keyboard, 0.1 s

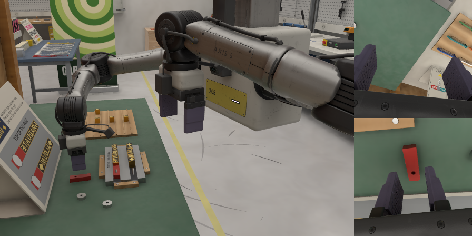R -300 492 967, 1 100 0, 30 0 -95, 34. L 7 242 678, 0 100 0, 47 0 -88, 94. Base. Camera 551, 0 34 94, 100 0 0

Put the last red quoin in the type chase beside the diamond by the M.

R> a1 e1
